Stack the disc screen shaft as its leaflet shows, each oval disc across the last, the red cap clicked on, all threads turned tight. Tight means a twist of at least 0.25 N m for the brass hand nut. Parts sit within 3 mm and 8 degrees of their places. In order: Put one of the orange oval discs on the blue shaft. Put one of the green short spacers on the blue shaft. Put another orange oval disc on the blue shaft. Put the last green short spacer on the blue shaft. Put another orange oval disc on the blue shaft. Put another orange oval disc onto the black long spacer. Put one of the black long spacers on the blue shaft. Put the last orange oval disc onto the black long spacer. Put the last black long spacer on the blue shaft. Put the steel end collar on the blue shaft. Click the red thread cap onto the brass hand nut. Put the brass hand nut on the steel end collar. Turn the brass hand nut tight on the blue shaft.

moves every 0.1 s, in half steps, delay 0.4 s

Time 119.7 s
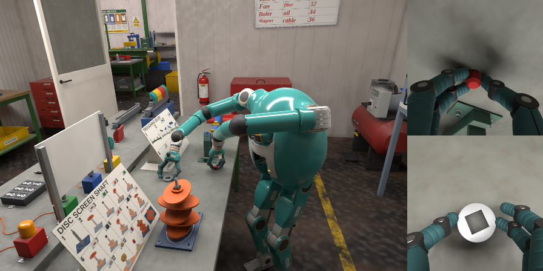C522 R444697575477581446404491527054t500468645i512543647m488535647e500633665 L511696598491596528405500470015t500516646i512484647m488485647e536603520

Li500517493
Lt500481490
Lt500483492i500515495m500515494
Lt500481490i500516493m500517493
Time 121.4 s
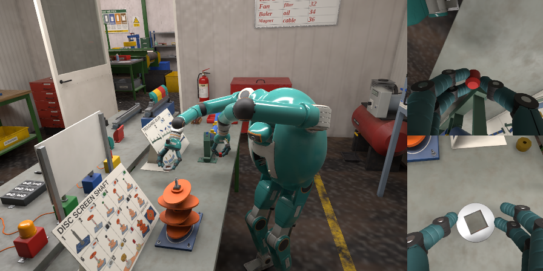C522 R448667557475581447406492532054t500467646i512543647m488534647e491623655 L520663583490596528405499470010t500513645i512485646m488487646e542574499

R522420417502510501500 L541408437e566454429
R523424411500510500500 L541406435e572460429
R522436408500510500500 L541410435e575470434
R523442405500510500500 L539408436e580472437
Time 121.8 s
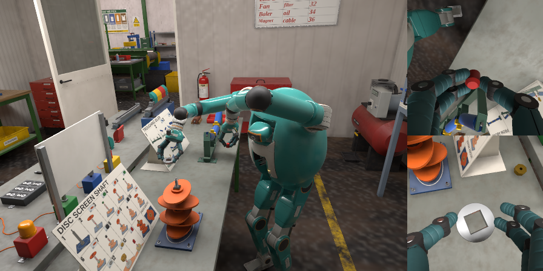C522 R452648540471581449408492539054t500467646i512543647m488534647e484618638 L529643569490596528405499470010t500513645i512485646m488487646e553561483

R524448401500508500500 L538406438e582476446
R526470399500508500500 L536424446501502498500e568488457
R525476397499508502500 L526440460e554490470
R523494396500508500500 L515466477
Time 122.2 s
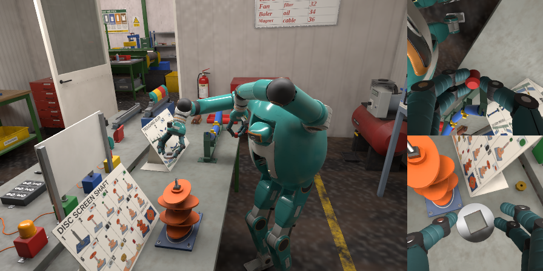C522 R456635523468581451411492545054t500466646i512543647m488534647e481612621 L537626557490596528405499469010t500513645i512485646m488487646e566555471

R524496393498508499500 L505484491t500483492i500515494m500515494
R525504397500506500500 Lt500487495i500512496m500511496
R521504410499504502500
R516508436 Lt500487494
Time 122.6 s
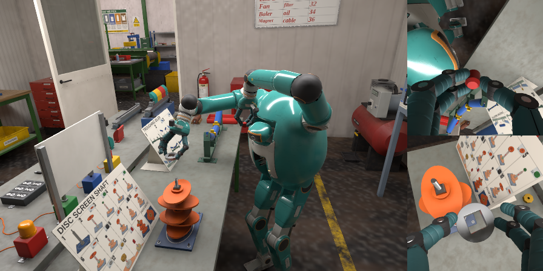C522 R462627497464581454414491551054t500466646i512543647m488534647e486603591 L545608545490595528405499470010t500513645i512485646m488487646e583551461

R508518465 Lt500486494
R500518485498502499500
R499508498
hold
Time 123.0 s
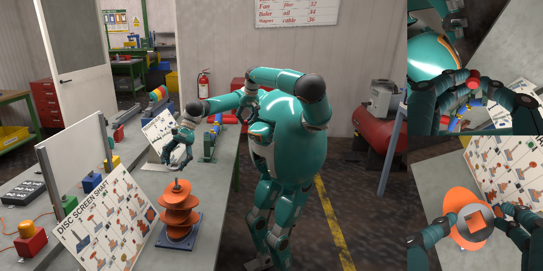C522 R467627476462581456417491555054t500466646i512543647m488534647e497599573 L545607544491596528405500470011t500514645i512485646m488487646e583551461

hold
R500500500
R498508499e499496502
R498518501
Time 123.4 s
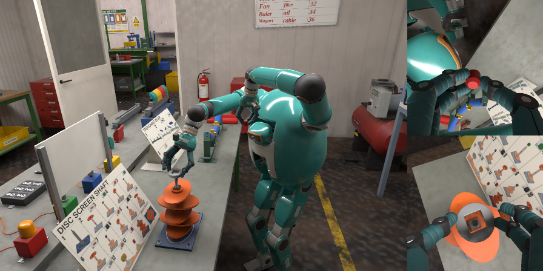C522 R468630473462581456417491555054t500466646i512543647m488534647e499600571 L545607544491596528405500470011t500514645i512485646m488487646e583551461

R497526503501498498500
R497538503
R498536499501498498500
R501530498
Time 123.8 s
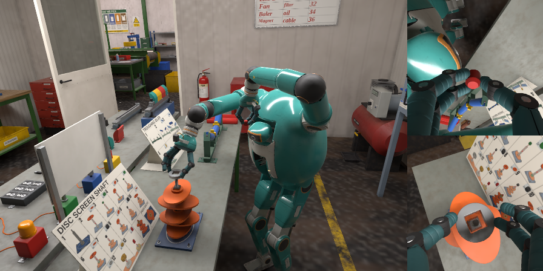C522 R468631473462581455417491555054t500466646i512543647m488534647e498600571 L545607544491596528405500470011t500514645i512485646m488487646e583551461

R502526501
R502522501
R500522500
R500522500
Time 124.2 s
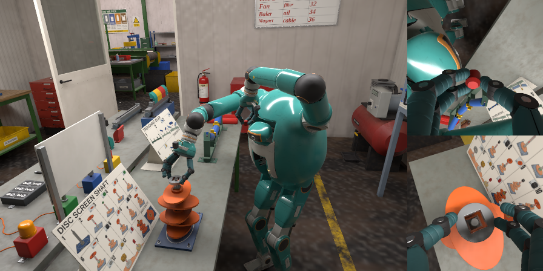C522 R467639473464582455416492554054t500466646i512543647m488534647e498605572 L545607544491596528405500470011t500514645i512485646m488487646e583551461

R500516500
hold
hold
Rt500506499m500491499
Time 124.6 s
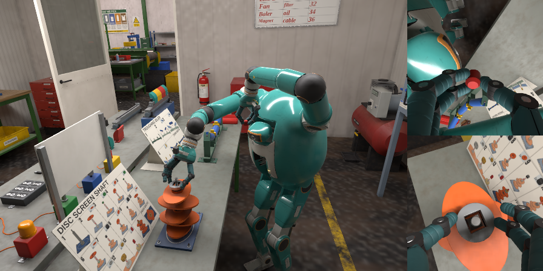C522 R467644473464582455416493554055t500466646i512543647m488533647e498608573 L545607544491596528405500470011t500514645i512485646m488487646e583551461

Rt500502500m500497500
R500498500t500499500i500501500m500501500
R500494500t500498500i500503500m500502500
R500478500t500497500i500504500m500503500
R499460502t500496500i500505500m500504500
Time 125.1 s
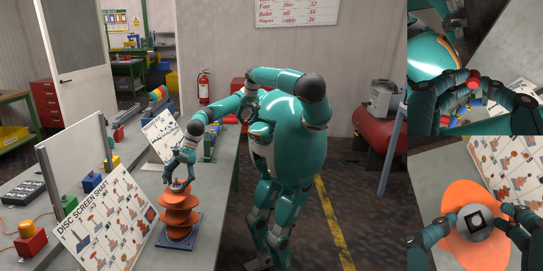C522 R467645473464582455416492554055t500466646i512543647m488533647e498608573 L545607544491596528405500470011t500514645i512485646m488487646e583551461

R500448508t500492500i500504500m500508500
R502446515i500501500
R500446523i500497500e482470518
R500448531i500495500m500501500
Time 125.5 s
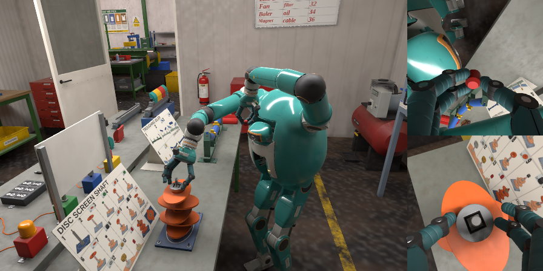C522 R467642474464582455416492554060t500463646i512545647m488536647e498606572 L545607544491596528405500470011t500514645i512485646m488487646e583551461

R501452542
R500454550
R499458562
R500460573
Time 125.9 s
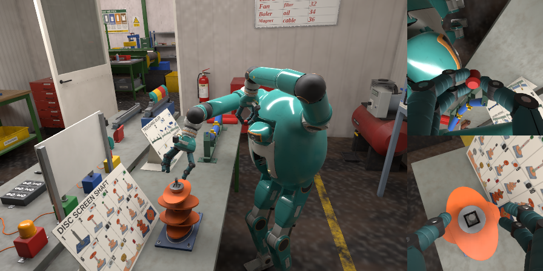C522 R467630477464582455416492554071t500457646i512546647m488543647e495600576 L545607544491596528405500470011t500514645i512485646m488487646e583551461

R500456587
R500456594e470486577
R500464579
R501474556
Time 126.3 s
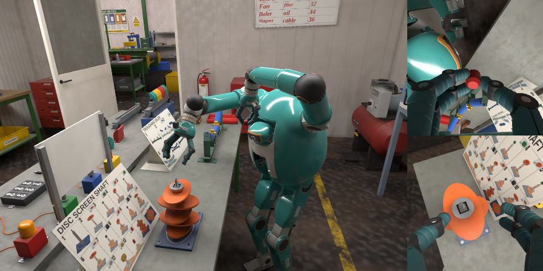C522 R467620490464582455416492554069t500456646i512543647m488542647e488598587 L545607544491596528405500470011t500514645i512485646m488487646e583551461

R501488527
hold
hold
hold
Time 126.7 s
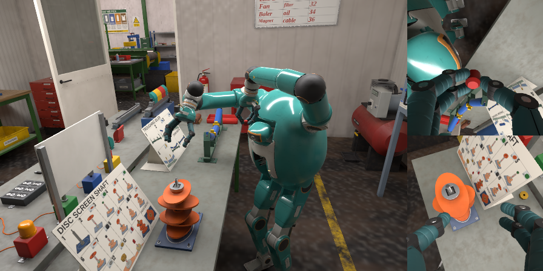C522 R468611508464582455416493554069t500456646i512543647m488542647e483596601 L545607544491596528405500470011t500514645i512485646m488487646e583551461

hold
B505502500
B514507500
B524513500
